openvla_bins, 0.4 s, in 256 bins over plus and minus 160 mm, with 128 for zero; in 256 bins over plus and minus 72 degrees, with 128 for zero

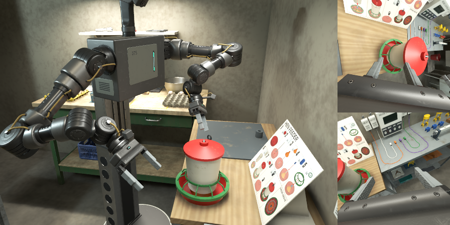R -64 202 775, 72 69 -9, -42 33 -85, 110. L 165 72 1137, 23 93 -30, -44 -18 -88, 56. Base. Camera 713, -1 -93 -36

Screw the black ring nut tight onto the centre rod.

128 128 128 128 128 128 255 148 132 197 129 45 142 131 128 128 128
